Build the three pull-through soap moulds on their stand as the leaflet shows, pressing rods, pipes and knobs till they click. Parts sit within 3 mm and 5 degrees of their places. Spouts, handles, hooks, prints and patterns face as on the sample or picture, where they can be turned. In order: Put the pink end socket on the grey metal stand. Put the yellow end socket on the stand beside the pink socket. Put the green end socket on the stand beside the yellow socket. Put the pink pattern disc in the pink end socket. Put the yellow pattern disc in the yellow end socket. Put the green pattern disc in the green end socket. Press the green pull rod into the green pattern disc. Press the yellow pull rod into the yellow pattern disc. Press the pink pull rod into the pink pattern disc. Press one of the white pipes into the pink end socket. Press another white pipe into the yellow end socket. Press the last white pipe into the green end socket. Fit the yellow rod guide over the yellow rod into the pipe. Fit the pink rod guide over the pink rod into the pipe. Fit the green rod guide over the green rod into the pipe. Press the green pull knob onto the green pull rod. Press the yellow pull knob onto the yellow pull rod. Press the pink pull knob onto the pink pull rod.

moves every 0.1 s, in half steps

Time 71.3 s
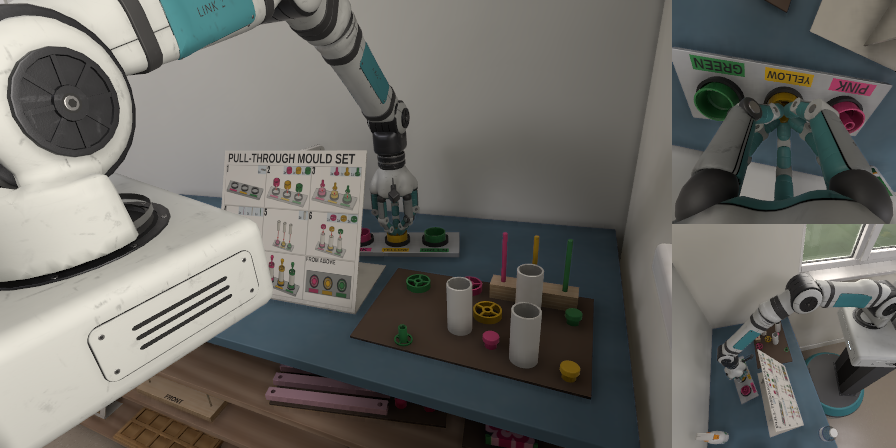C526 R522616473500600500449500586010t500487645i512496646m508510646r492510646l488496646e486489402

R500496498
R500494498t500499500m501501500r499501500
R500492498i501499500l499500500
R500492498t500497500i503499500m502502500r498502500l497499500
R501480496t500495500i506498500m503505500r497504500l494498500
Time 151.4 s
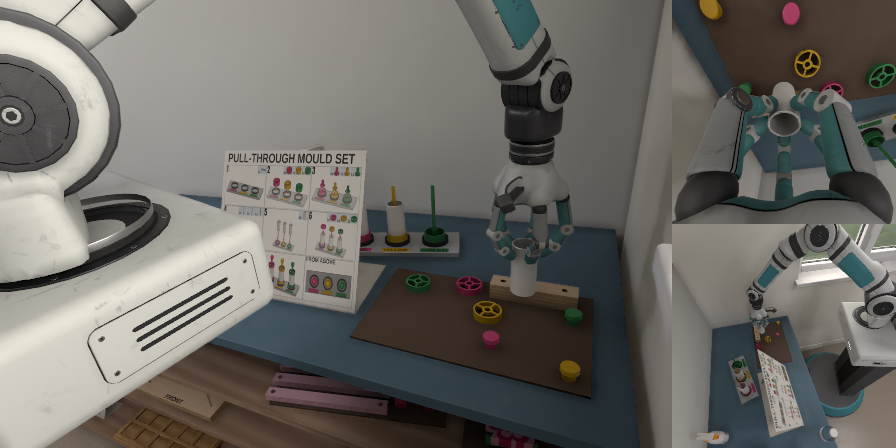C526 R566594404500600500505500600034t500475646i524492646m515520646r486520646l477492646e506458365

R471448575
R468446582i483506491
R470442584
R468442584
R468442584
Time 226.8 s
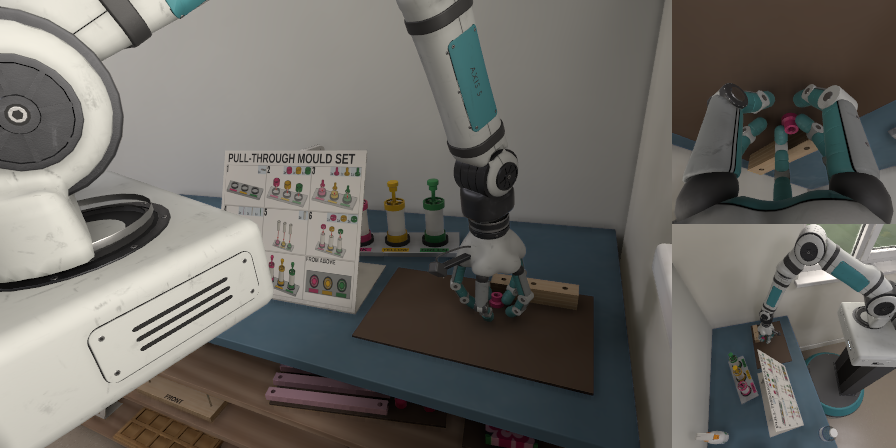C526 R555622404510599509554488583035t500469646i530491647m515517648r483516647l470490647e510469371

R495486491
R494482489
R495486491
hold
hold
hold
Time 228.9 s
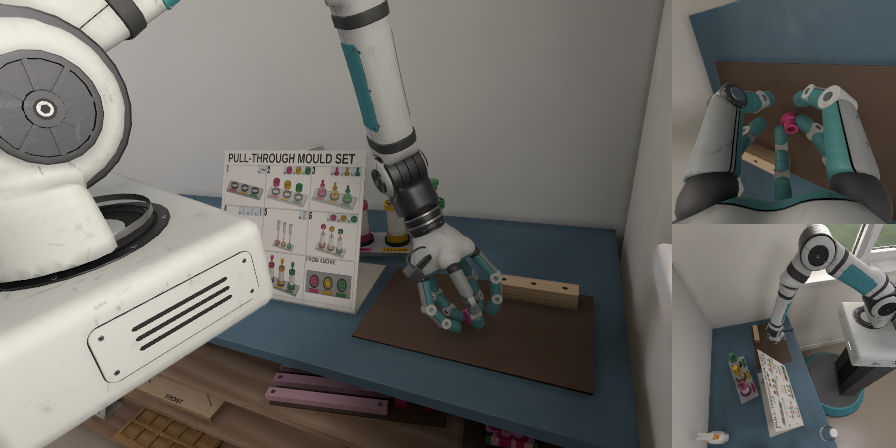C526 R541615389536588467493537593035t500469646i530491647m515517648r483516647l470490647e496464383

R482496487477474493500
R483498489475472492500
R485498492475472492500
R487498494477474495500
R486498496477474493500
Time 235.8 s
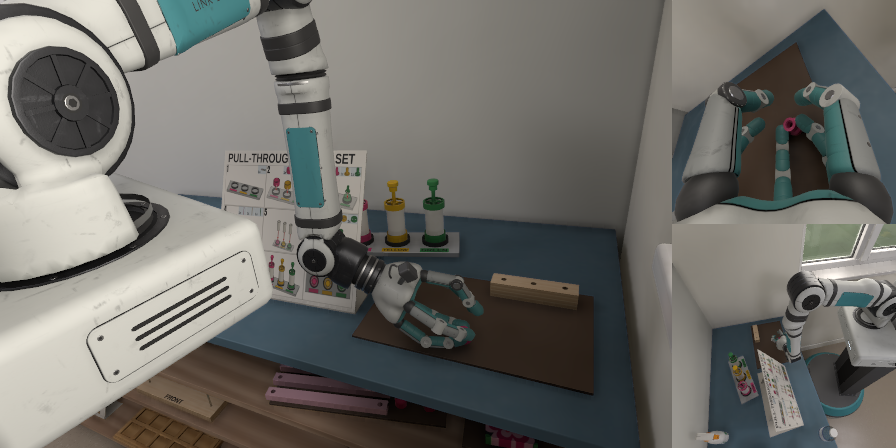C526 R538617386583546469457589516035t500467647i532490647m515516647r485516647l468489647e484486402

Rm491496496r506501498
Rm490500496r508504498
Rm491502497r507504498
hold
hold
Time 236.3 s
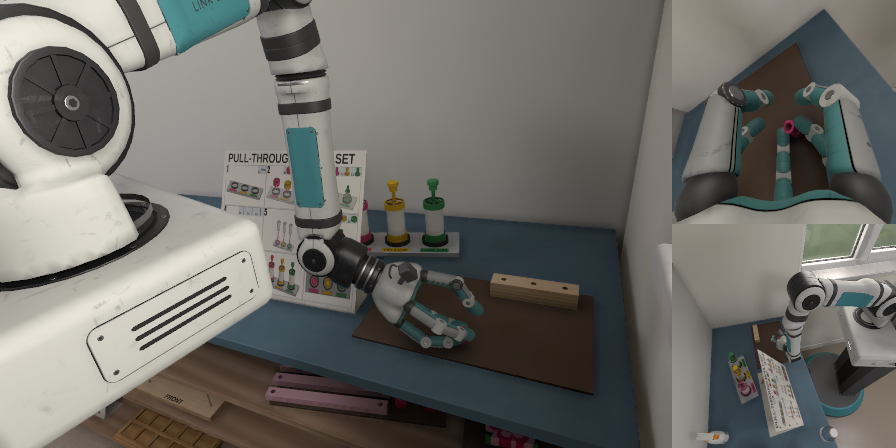C526 R538617386583546469457589516038t500467647i532490647m513517646r483521648l468489647e484486402

hold
hold
R505496497503500507500
R511494496506500517500
R517494494510500526500
R521494493513502532500
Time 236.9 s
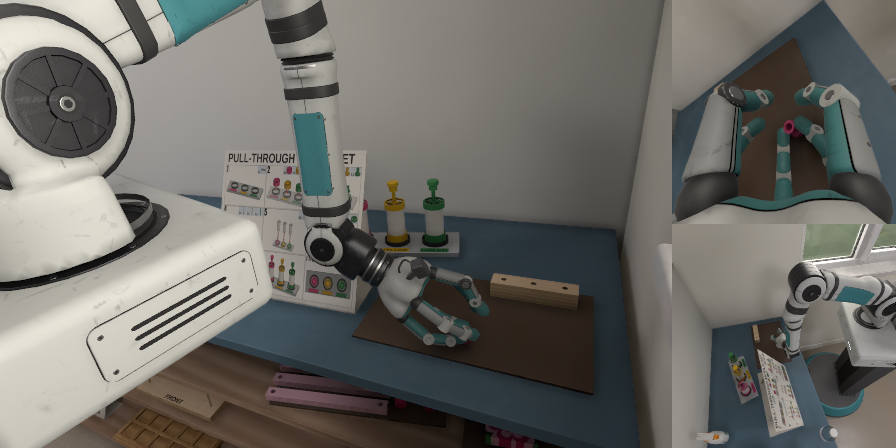C526 R539617385578556471447583519038t500467647i532490647m512517646r483521648l468489647e488480398

R523492493515502537500
R523492493515502537500
R523494493515500535500
R523496493513500536500
R521498493513502536500
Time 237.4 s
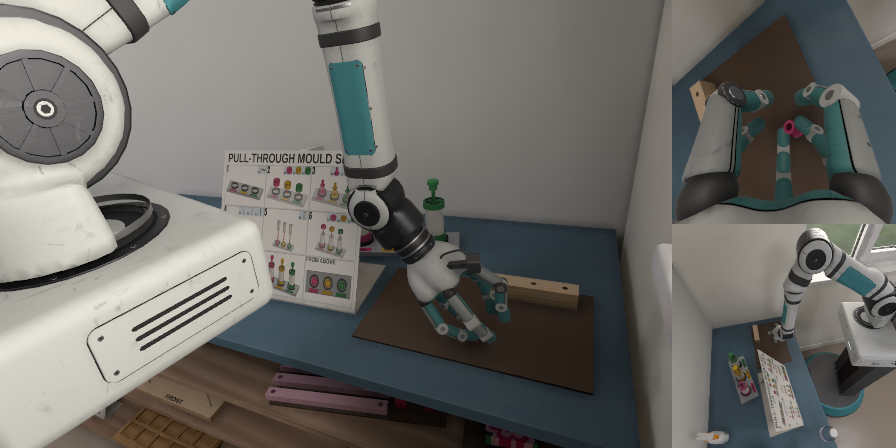C526 R545616384554582479424557529038t500467647i532490647m512517646r483521648l468489647e498465382

R521500493515502535500
R517500492514500530500
R513500494510500526500
R511502496509502523500
R510502497507500521500
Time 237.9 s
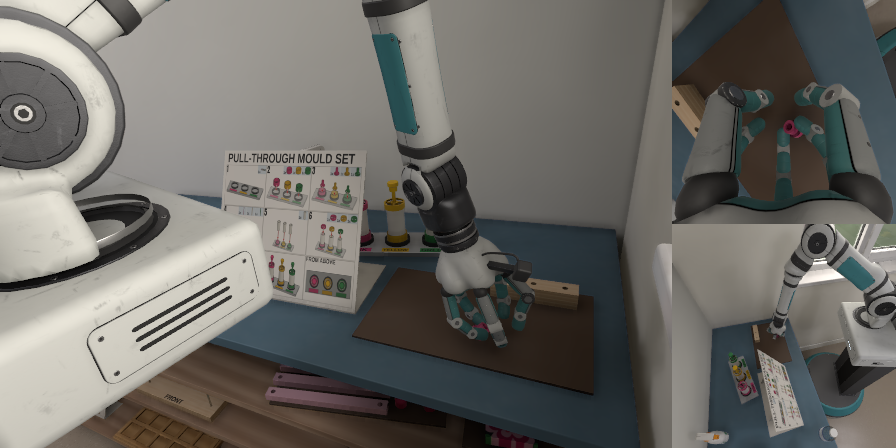C526 R549617383529595489412531536038t500467647i532490647m512517646r483521648l468489647e505461370

R508504497508500517500
R507504497508500515500
R507504495506500517500
R507504497506500517500
R505506497507500519500
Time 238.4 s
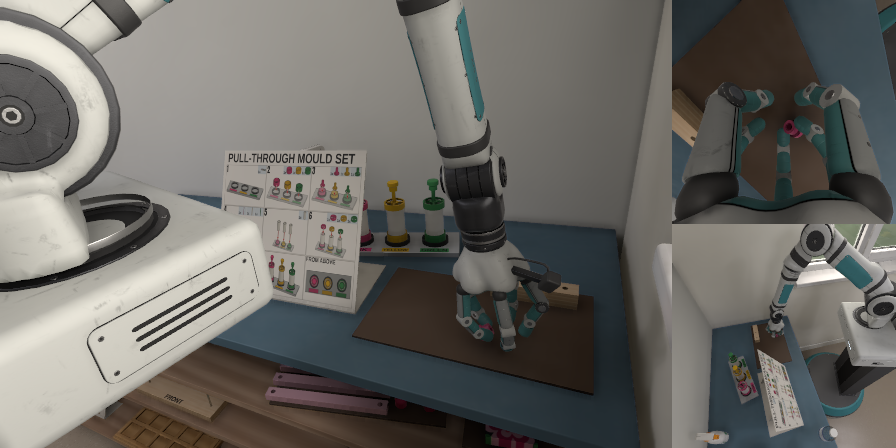C526 R551619383514599494408515537038t500467647i532490647m512517646r483521648l468489647e509463365

R505506497507500519500
R505506497508500517500
R502504498506500513500
R502506498
R507506497502500502500
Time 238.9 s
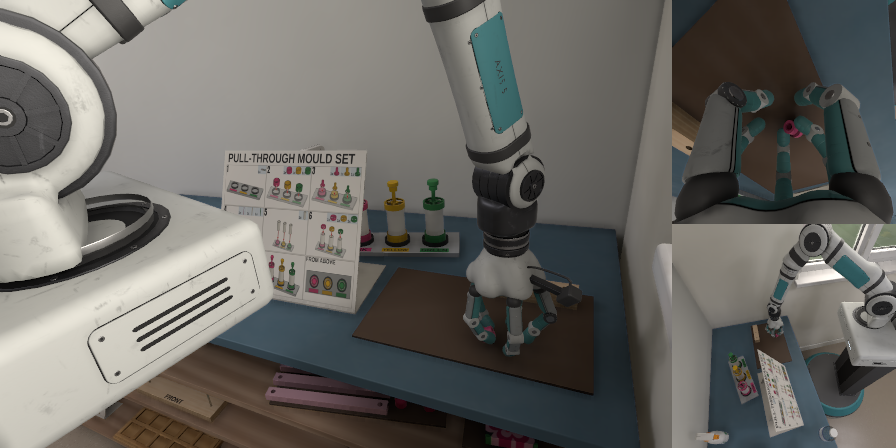C526 R552621383500600500407501538038t500467647i532490647m512517646r483521648l468489647e513466362

R507506495
R505506495m501502502r506495498
R503504496m502502502
Rm503502503r506495499
Rm501502502r507496499
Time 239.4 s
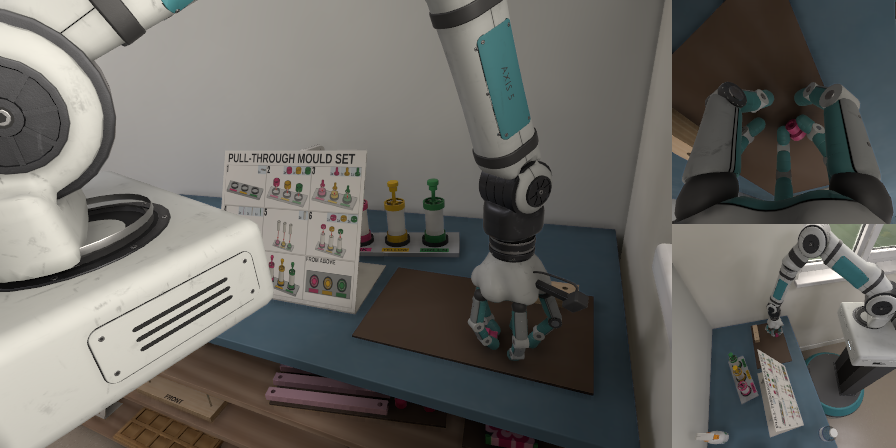C526 R553622382500600500407500538037t500467647i532490647m516518648r486518647l468489647e515467362

Rm498502500
Rm496501499
Rm497500499r501500499
Rm499500500r499501500
Rt500499500i501500500r499502500l499500500
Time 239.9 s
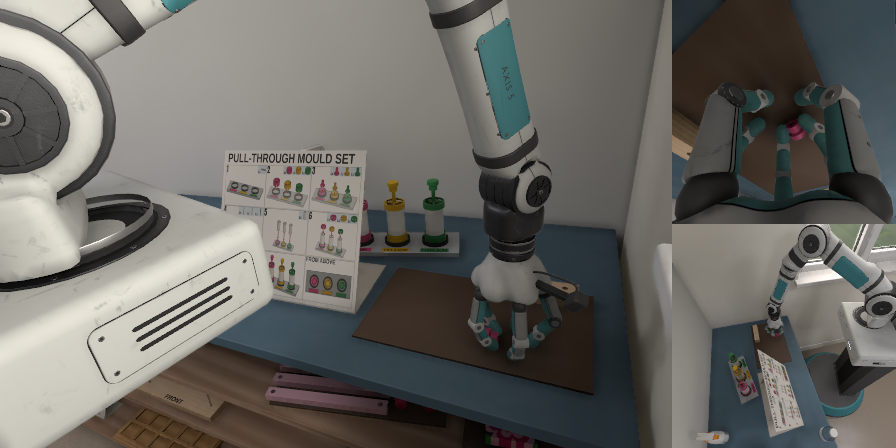C526 R553622382500600500407500538037t500467647i532490647m518519648r486516647l468489647e515467362

Rt500498500m500501500
Rt500498500i502499500m501502500r500502500l498499500
Rt500497500i503499500m502503500r499503500l497499500
Ri503499500m502503500r499504500l497499500
Rt500499500i501500500r498504500l499500500
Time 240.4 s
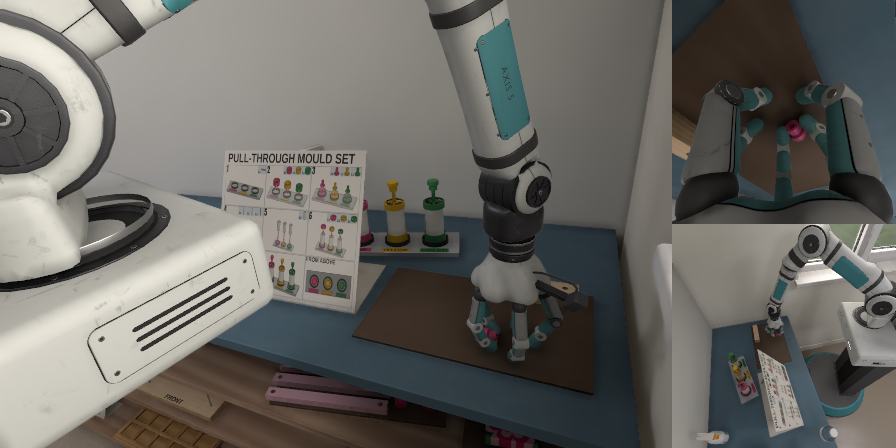C526 R553622382500600500407500538044t500463647i535489647m519521648r485519647l465489647e515467362

R500498500t500501500i499500500r499503500l501500500
Rt500502500r500501500
Rm500502499r499502500
Ri499500500m501504499r497504500
Rm502506499r496506500l501501500
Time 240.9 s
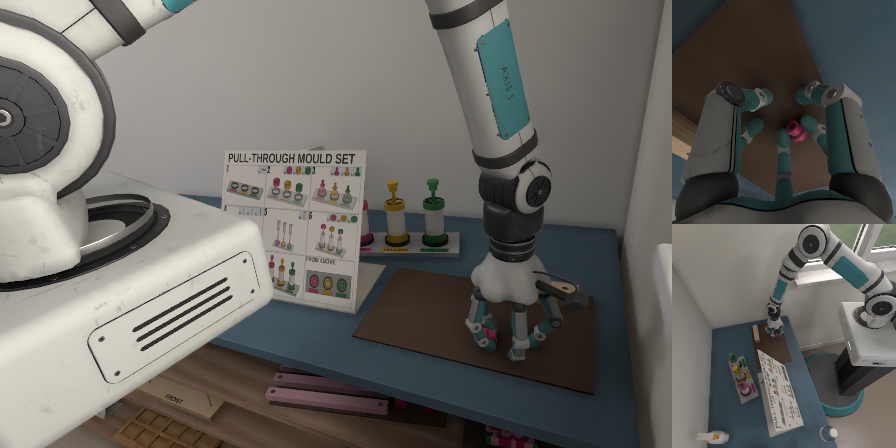C526 R553622382500600500407500538047t500465647i534489647m520523647r483523647l466489647e515467362

hold
Rm500503500
Rt500499500i501500500m500502500r498502500l499500500
Rt500495500i504499500m502504500r497504500l496498500
Rm503504500r497505500
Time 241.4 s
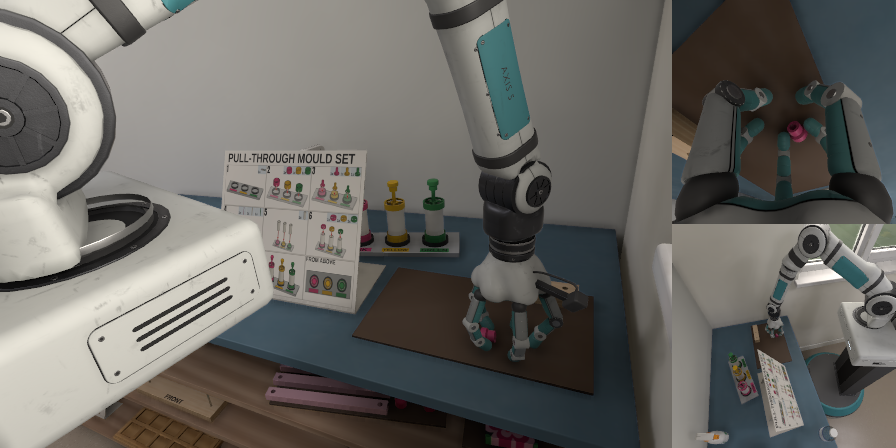C526 R553622382500600500407500538056t500464647i535489647m521529647r479529647l465489647e515467362

hold
hold
Ri501500500
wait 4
R498498500
hold
hold
hold
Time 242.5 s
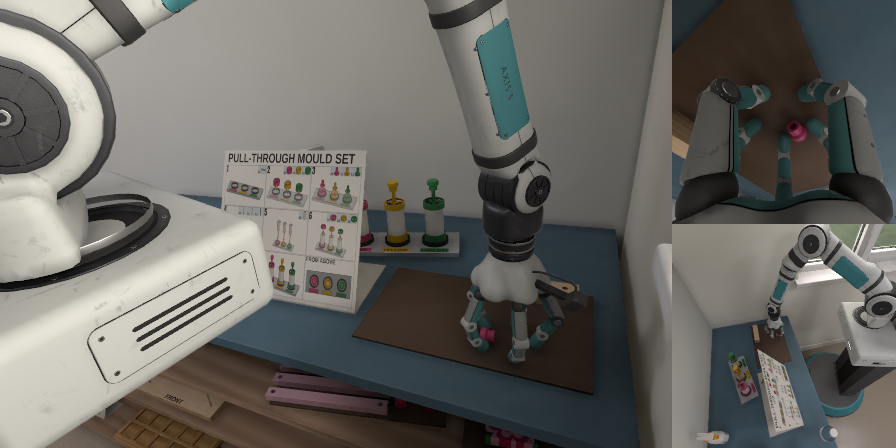C526 R553622382500600500407500538064t500460647i538488647m524532647r477533647l463488647e515467362

R498488498499500496500
R496478499495500491500
R496472499492502485500
R496474501491502480500
R494476501491502480500
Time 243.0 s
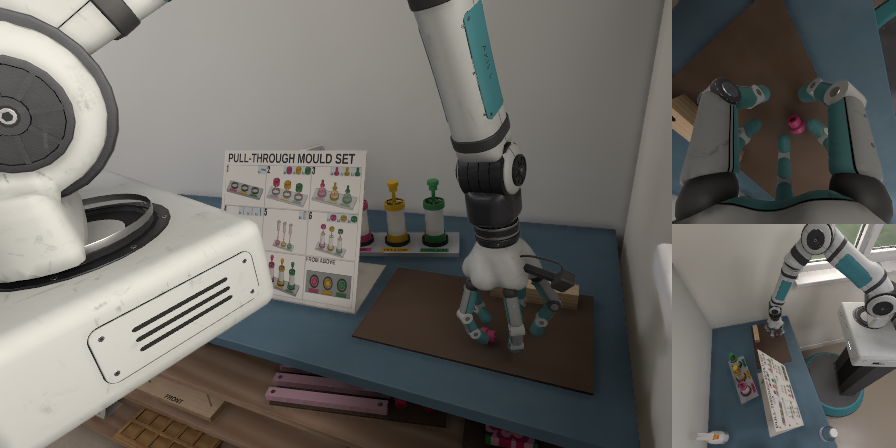C526 R553617382512599494409513538064t500460647i538488647m524532647r477533647l463488647e510462364

R494482501491502480500
R494484499491502480500
R494486501491502480500
R494488501489502478500
R494488501490502474500
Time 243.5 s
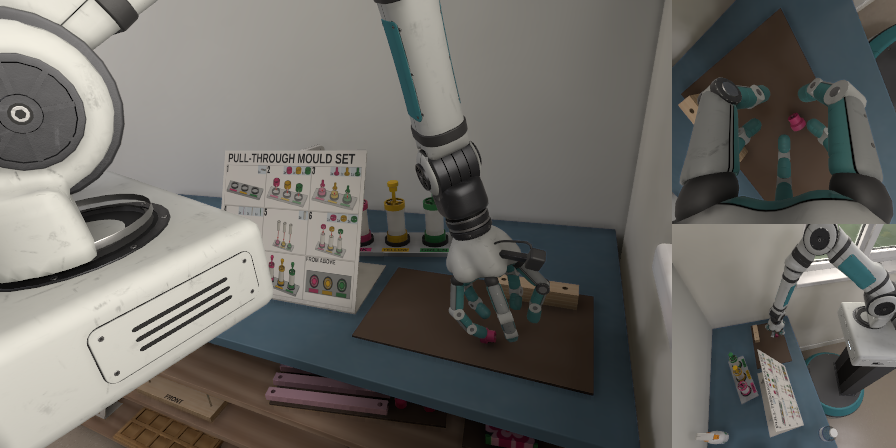C526 R552613382530594485414534537064t500460647i538488647m524532647r477533647l463488647e504459369

R493488503488502472500
R492490503486504470500
R490494503485504467500
R489494504485504465500
R489494504485504465500
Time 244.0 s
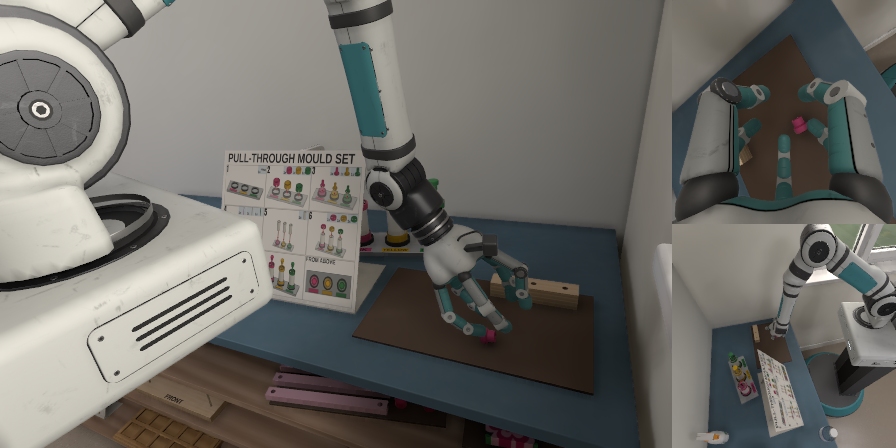C526 R550610383556578472429562533064t500460647i538488647m524532647r477533647l463487647e497462380

R490494503485502465500
R488494502485502465500
R488496502486502470500
R492498503489502476500
R494500501492502483500
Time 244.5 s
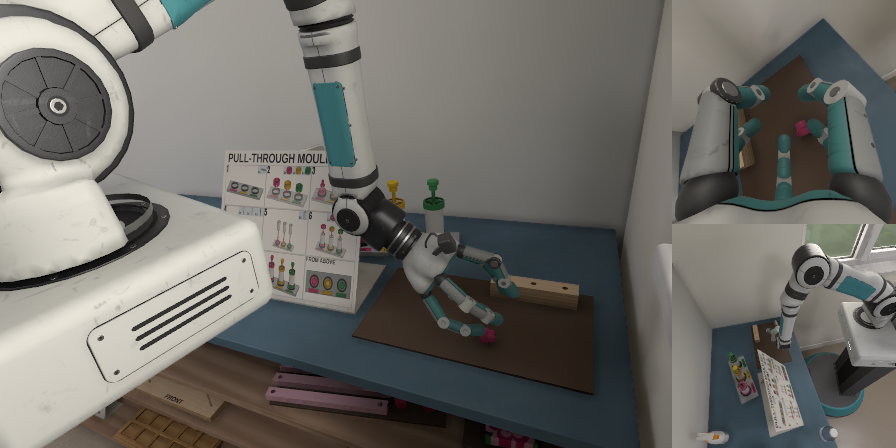C526 R548609385573556462450583526064t500460647i538488647m524532647r477533647l463487647e492473392

R496500499496502487500
R498498498
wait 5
R501500496
hold
hold
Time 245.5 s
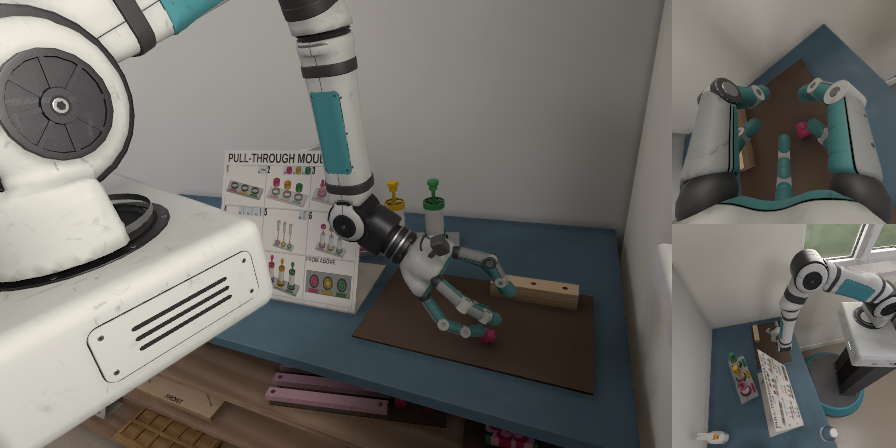C526 R548609384575553461453585525064t500460647i538488647m524532647r477533647l463487647e491475394

hold
R501516496
R501530496498500500500
R501532496
R501526496
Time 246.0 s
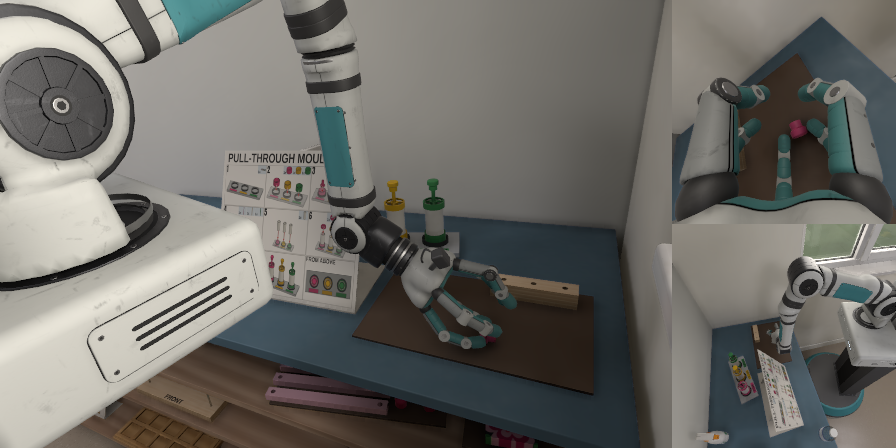C526 R548615384575552460453585524064t500460647i538488647m524532647r477533647l463487647e492481396

R500518498
R500510498
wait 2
Rm500502500
Rm500503500r499503500
Rm494495500r505495500
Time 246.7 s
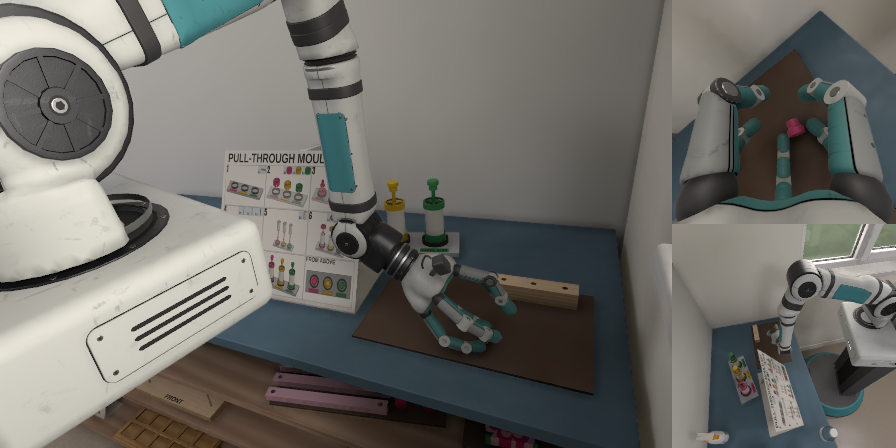C526 R548617384575553461453585524061t500460647i538488647m523530646r477530646l463487647e492483396

Rm494497501r505496501
R500500498500500500500m494498501r505497501
R500498498m497497500r503497500
Rm499497499r502498499
Rm500496498r501498498
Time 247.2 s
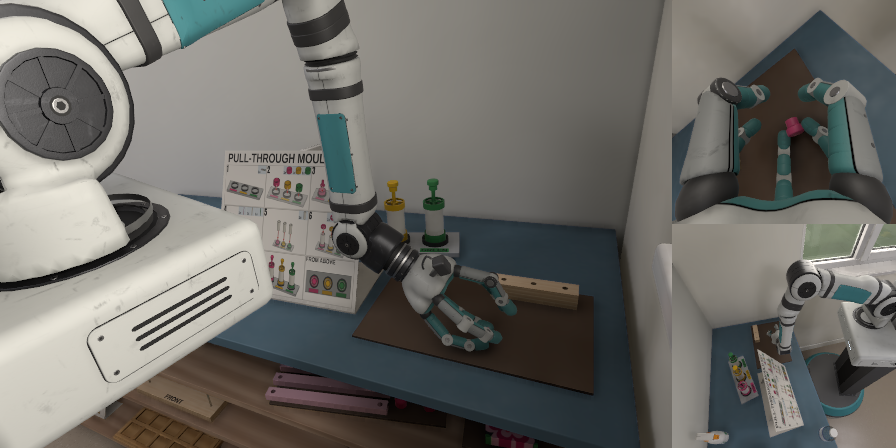C526 R548617384575553461453585524053t500460647i538488647m519526647r481526647l463487647e493483396

Rm501498498r500500498
Rm501500498r500501498
Rm500502499r500502499
Rm500503500r500502500
Rm499502501r500501501
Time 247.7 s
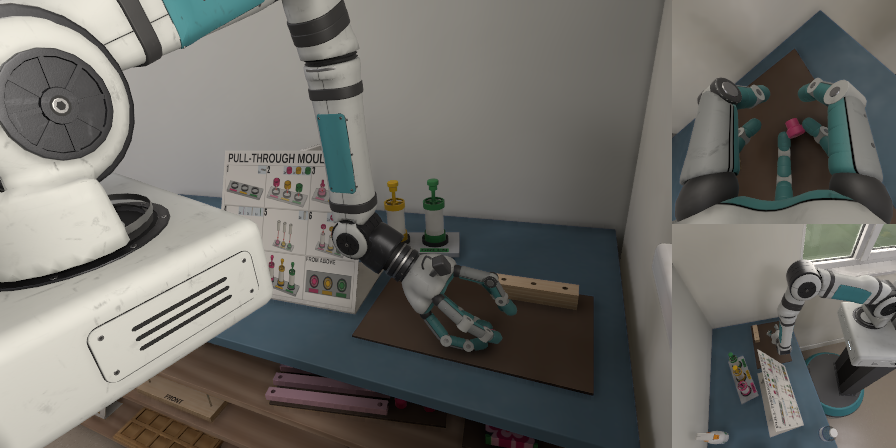C526 R548617384575553461453585524054t500460647i538488647m520526645r481527645l463487647e492483396

Rr500500501
Rr500499501
hold
R500500498
R500502498
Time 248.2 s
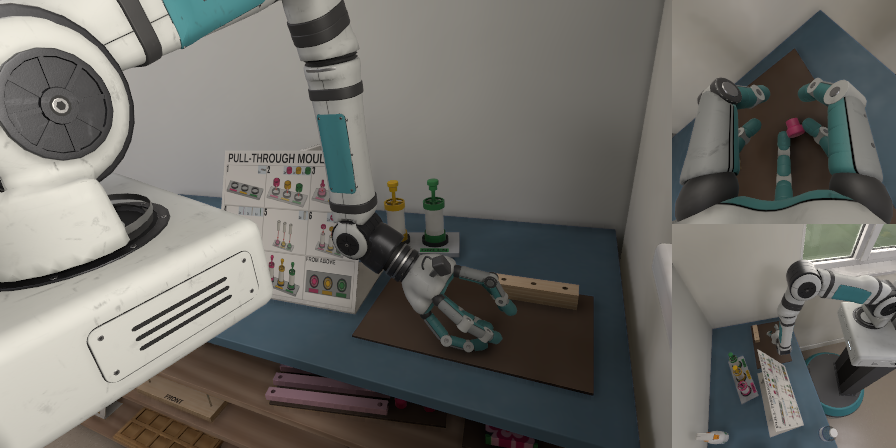C526 R548617384575553461453585524055t500460647i538488647m519527646r480527647l463487647e493483396

hold
Rm500499501
Rr501500500
Rm499499501
Rr502501500
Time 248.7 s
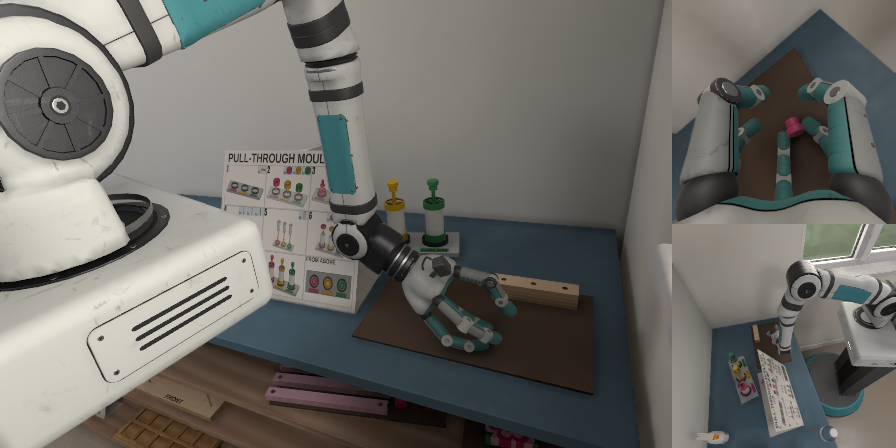C526 R548617384575553461453585524054t500460647i538488647m519526647r481526647l463487647e493483396

Rm496495500r505497501
Rm495494499
Rm494494499
Rm492494497r505495499
Rm490495497r507493498
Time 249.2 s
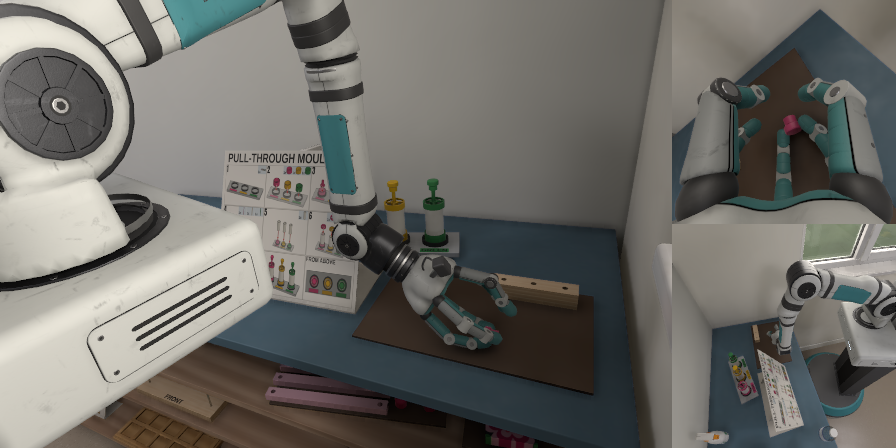C526 R548617384575553461453585524047t500460647i538488647m517519647r481523649l463487647e493484396

Rm489497496r509492496
Rm490500497r511494496
Rm492503498r512498496
hold
hold
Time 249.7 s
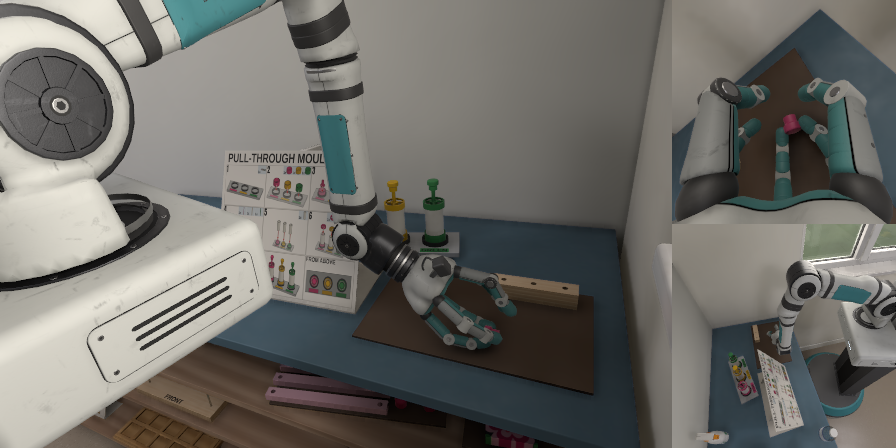C526 R548617384575553461453585524046t500460647i538488647m517521647r483520647l463487647e493484396

R500496498
R500492498
R500488498
R498488498
R498488498
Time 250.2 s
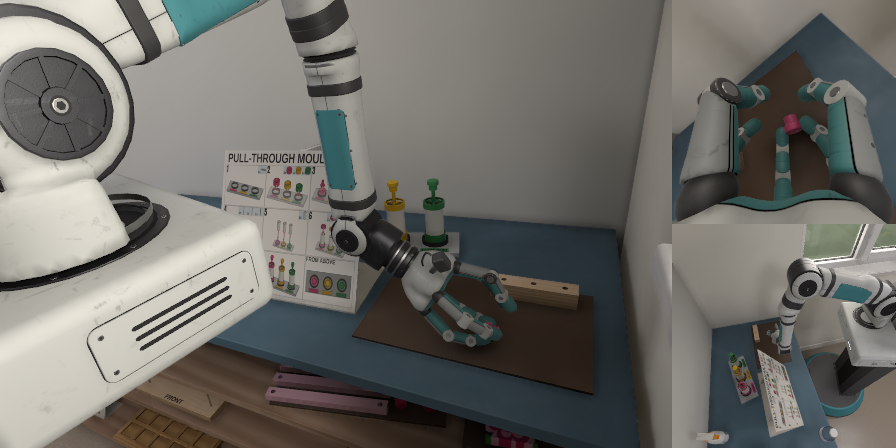C526 R548615384575553461453585524047t500460647i538488647m518522647r483520647l463487647e492482396

R500490498
hold
hold
hold
R503494496505500509500
R505490495510500518500
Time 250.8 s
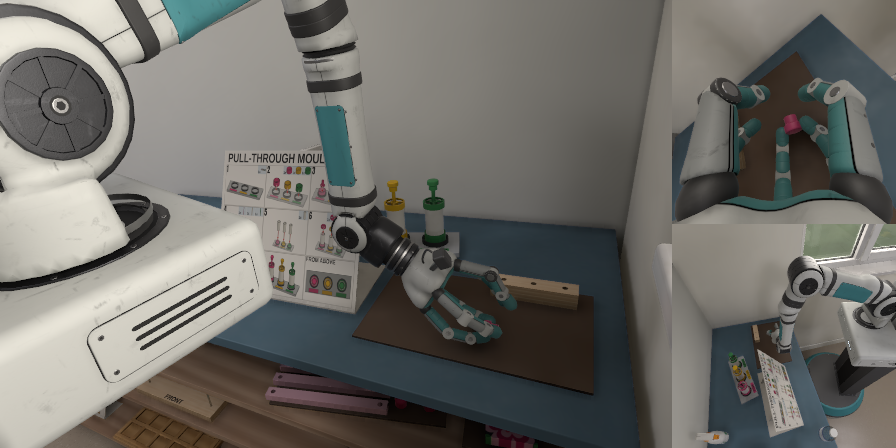C526 R548614384574555461451583525047t500460647i538488647m518522647r483520647l463487647e492479394

R509488491515500524500
R511490492518500531500
R511492492519500533500
R511496492517500533500
R511498492517502533500
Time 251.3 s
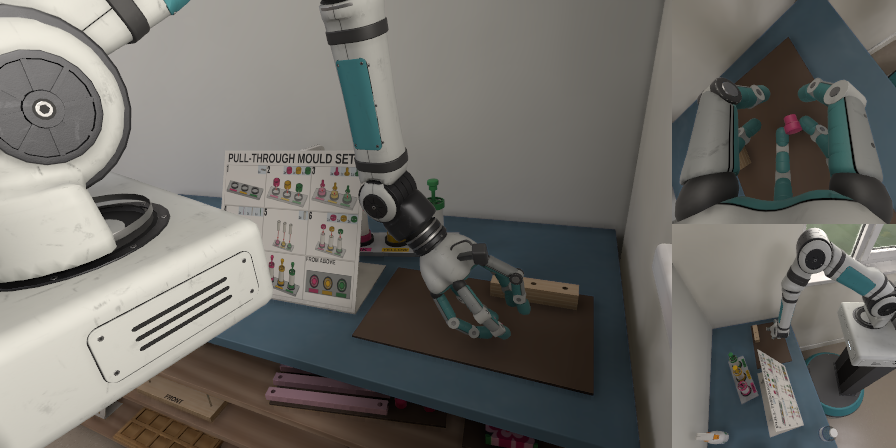C526 R550613383555578471431562536047t500460647i538488647m518522647r483520647l463487647e498465382

R511498492519502533500
R511500492519500533500
R509502491517500533500
R509502495514500528500
R507504495513498522500
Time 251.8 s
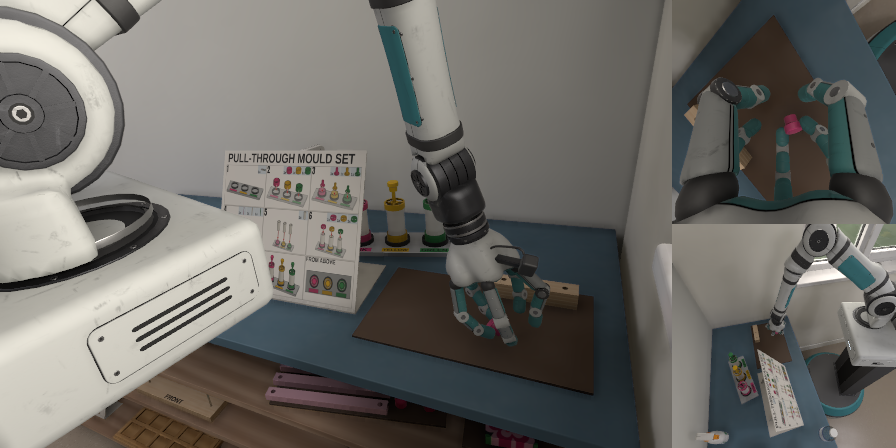C526 R552614381529594485417533545047t500460647i538488647m518522647r483520647l463487647e505460369

R505504495512498518500
R505504495510500518500
R505504497510500518500
R503506494510500518500
R503506494510500518500
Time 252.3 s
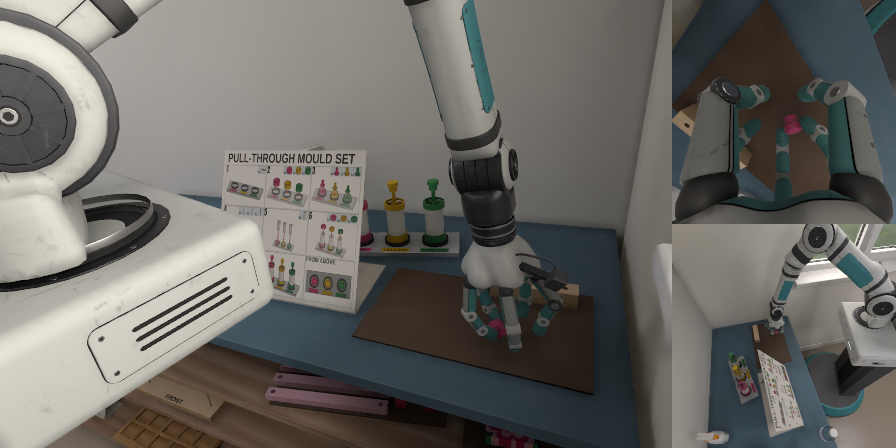C526 R554616381513599494413514547047t500460647i538488647m518522647r483520647l463487647e509461363

R505506495511500522500
R507508497513500524500
R504510499515500524500
R503512496515498522500
R503510496512498518500
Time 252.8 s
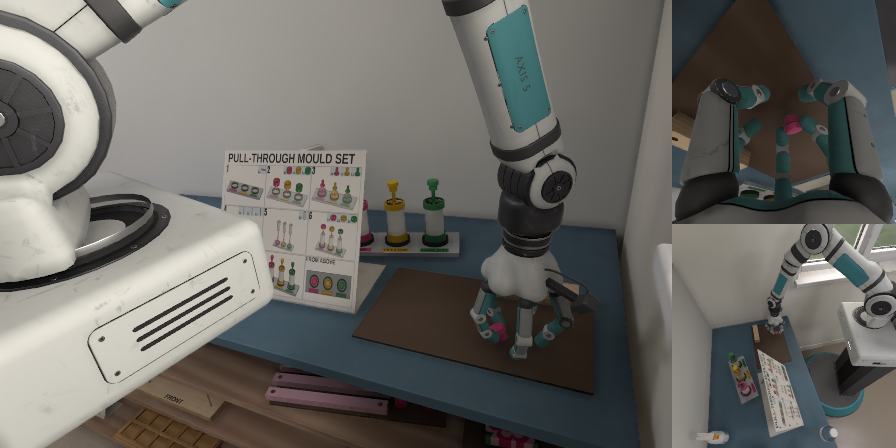C526 R555619380492600506412490547047t500460647i538488647m518522647r483520647l463487647e516466357

R502508498508500515500
R500504498505500509500
hold
hold
hold
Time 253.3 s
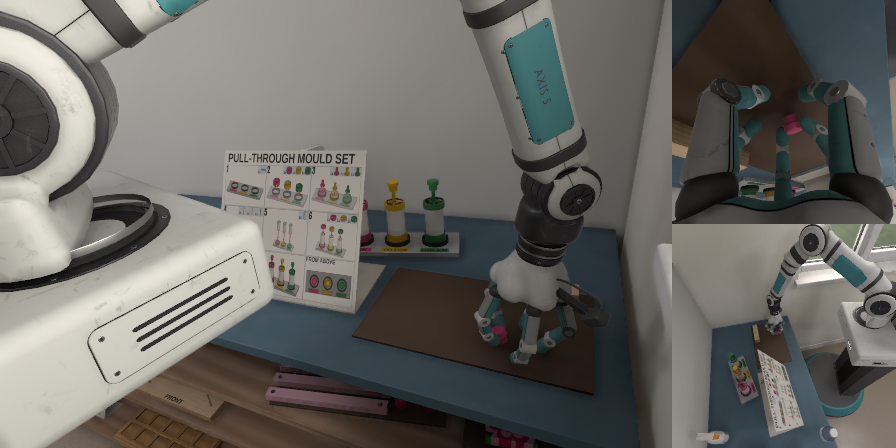C526 R555620380485598510413482546047t500460647i538488647m518522647r483520647l463487647e519469355

R500498500
hold
R498502500
R498504500
R498504500
R500504498
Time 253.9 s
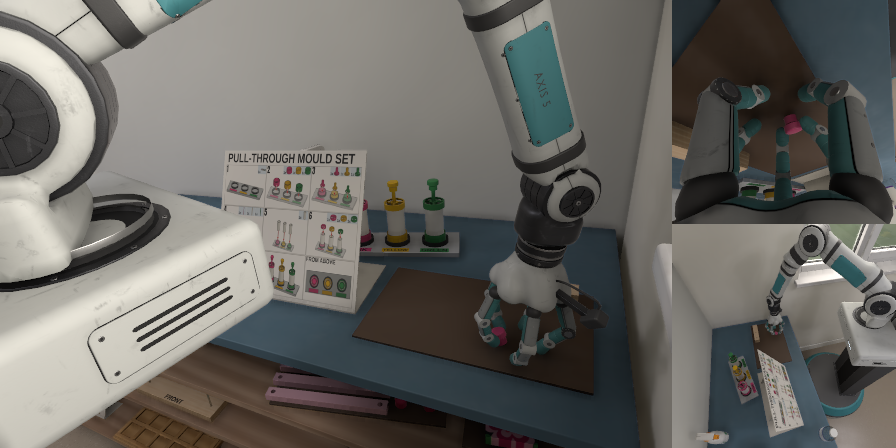C526 R555621380485598510413483546047t500460647i538488647m518522647r483520647l463487647e519470356

hold
Rm498499499r502502499
R498500500m496498499r503503499
Rm494497498r505505498
Rr503501498
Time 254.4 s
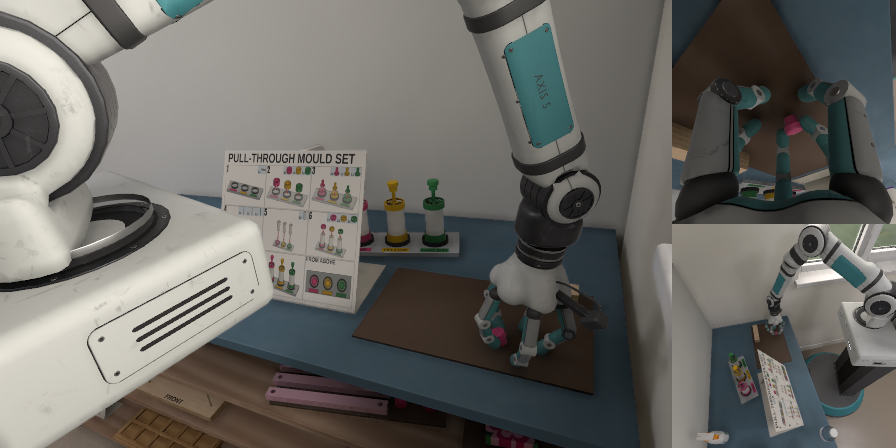C526 R555621380486598510413483546048t500461646i538488647m518522647r482523647l463487647e519470356

Rm497499499r503500499
Rt500499500m501501500r500497500
Rm501502500r500498500
hold
Ri499500500m500501500l501500500
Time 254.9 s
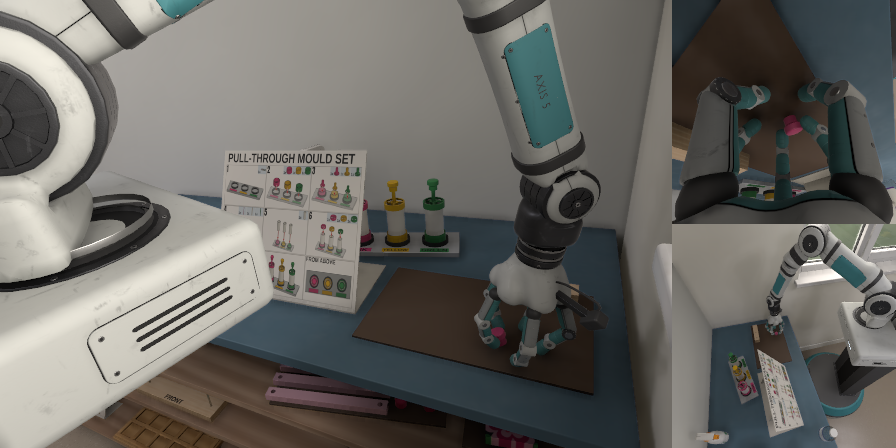C526 R555621380486598510413483546049t500461646i538488647m519522647r481522647l463487647e519470356

Ri498501500r501500500
Rt500499500i499500500m500501500
Rt500495500i502499500m502503500r499503500l497499500
Rm502504500l497499500
Rt500494501m501502500
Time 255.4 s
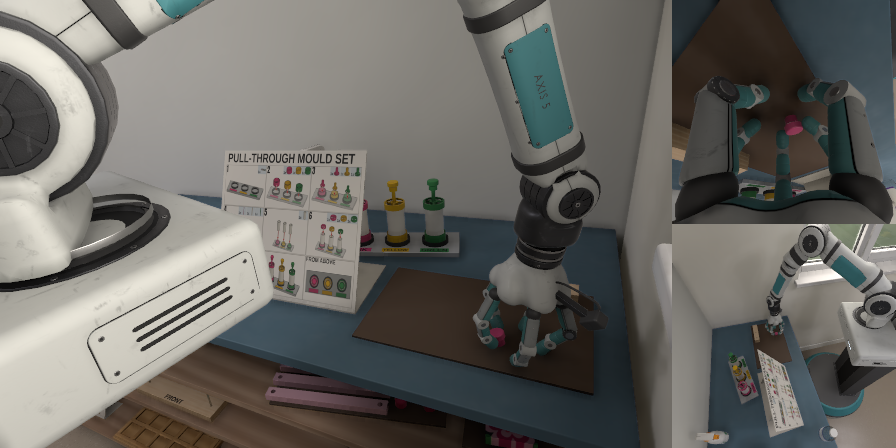C526 R555621380486598510413483546053t500459645i538488647m520525647r480524647l461487647e519470356

Ri501500500
hold
Rt500496501
hold
Rt500496501
Ri499500500m497499500r502500500l502501500
R496498501498500498500t500502501i495501500m495496500r504497500l505502500
R491496505493500491500t500506501i492502500r504497500l508503500
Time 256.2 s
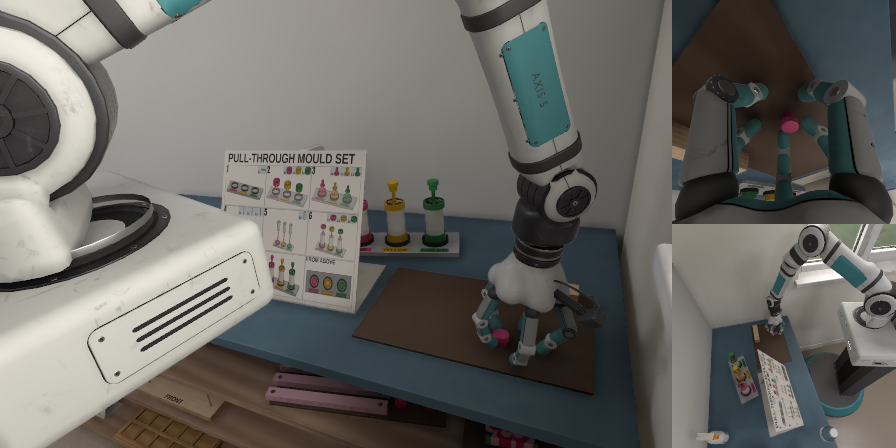C526 R554621381487599508413485547052t500458647i537488647m518524647r482524647l463488647e519470356

R485496508492500487500t500510501i490503500r503497500l510504500
R482496510492500487500t500511500i494502500l506502500
R485498508492500487500t500506500i494502500l506502500
R491500507492500489500t500506500i496502500l505501500
R495498503495500491500t500504499i495502498m497496498r503496498l506502498
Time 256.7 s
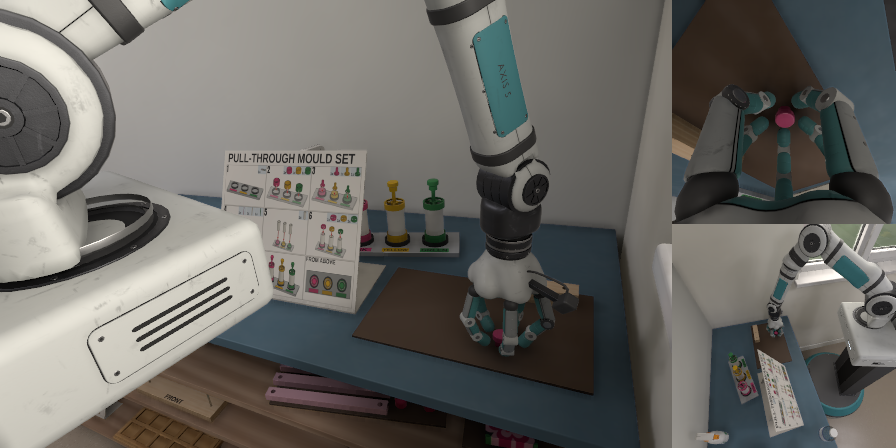C526 R552621383499600500412499547039t500471647i527491647m516522647r484522647l473491647e514466362

Rt500501500i499501500m500500499r500500499l502501500
Rt500502500i499500500r500501500
Rl499500500
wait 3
R498498500
hold
hold
Rt500501500
Rt500505500i496501500m498497500r502497500l503501500
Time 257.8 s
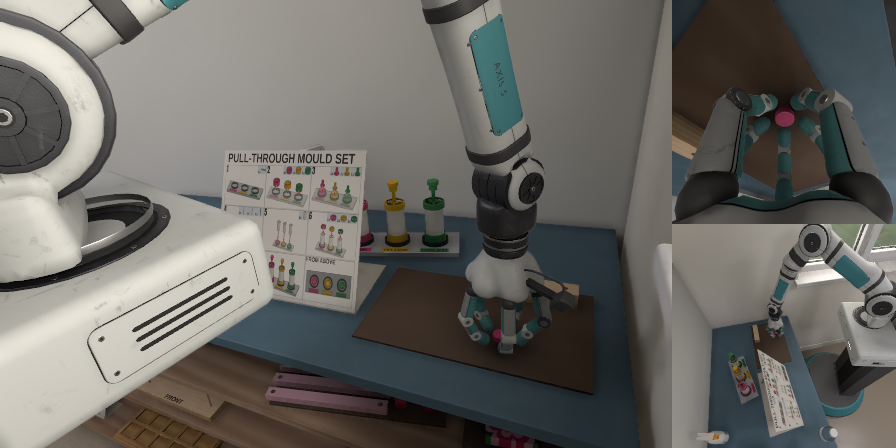C526 R551621383500600500412500547037t500474647i525492647m516522646r485522646l475492646e514466362

Rt500508500i493503500m496495500r504494500l507502500
Rt500505500i493503500m494492500r506492500l510503500
Rt500506500i495502500m497496500r503496500l505501500
Ri495501500m497496500r503496500l505502500
Rt500502498i497501498m499498498r502497498l503501498
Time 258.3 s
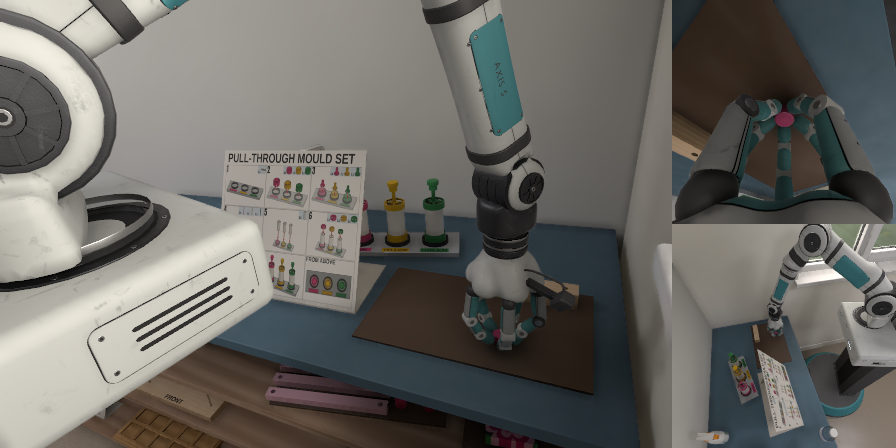C526 R551621383500600500412500547022t500482647i518494647m511516647r489516647l482494647e514466362

Rt500506496i490503494m494492495r506491494l509503495
Rt500511493i485505490m491487491r510486490l515505491
R498486500t500512494i483506490m490486491r510486490l516505491
R498468502m490487491
R499454520l515505491
